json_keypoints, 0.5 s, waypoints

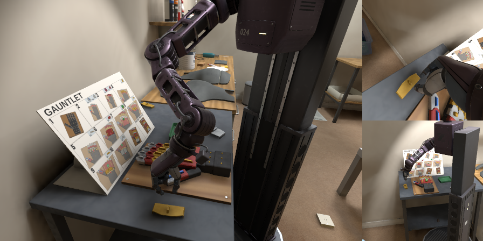R 440 74 82, -8 13 -99, 89 -44 -13, 11, tips 13 22 105, 13 56 106, 5 37 62, -8 34 56, -18 33 50. Base. Camera 605 393 478, -47 -75 -47, -85 53 2
{"arm": {"points": [449.3, 57.6, 200.6, 425.9, 80.6, 84.1, 453.5, 66.9, 80.0], "thumb": [12.7, 22.4, 104.6], "index": [12.6, 55.7, 105.5], "middle": [5.4, 36.6, 62.5], "ring": [-8.3, 33.8, 55.6], "little": [-18.1, 32.7, 50.4]}, "base": [0.0, 0.0, 0.000]}

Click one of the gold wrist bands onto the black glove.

{"arm": {"points": [444.1, 80.4, 168.0, 432.0, 90.6, 48.1, 455.9, 70.4, 48.0], "thumb": [12.8, 22.1, 104.6], "index": [12.0, 56.5, 105.3], "middle": [5.3, 36.5, 63.1], "ring": [-8.3, 33.8, 54.9], "little": [-17.2, 32.8, 50.4]}, "base": [0.0, -0.1, -0.001]}
